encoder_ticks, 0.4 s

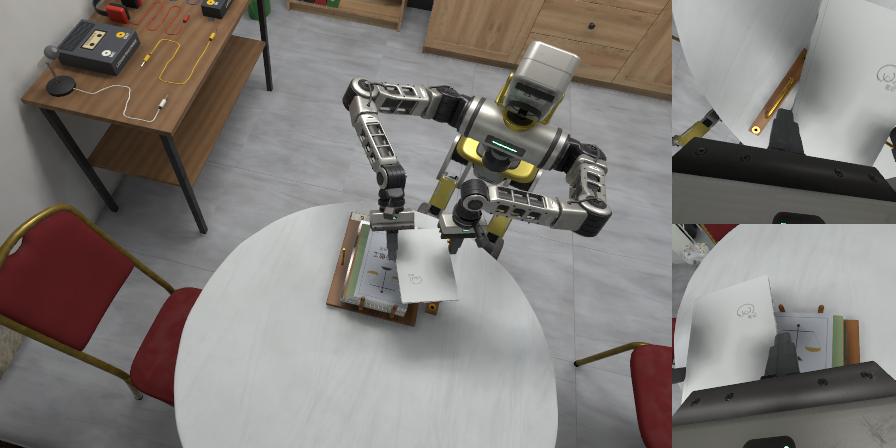R joints 117 46 -110 97 -84 43 21, 579 -137 176, 58 41 -70, 54 -84 -4, 0. L joints 111 8 -91 77 -80 97 103, 477 -3 173, 16 7 -98, 56 -83 3, 0. Torso joints 230. Base. Camera 1167 -30 1269, -47 -22 -86, -49 87 4
3382,2570,791,3155,1087,2540,2292,0,3313,2138,1007,2922,1140,3151,3215,0,230,0,0,2048

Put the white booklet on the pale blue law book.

3428,2675,726,3247,941,2568,2492,0,3275,2011,1010,2750,1104,3099,3003,0,232,0,0,2048
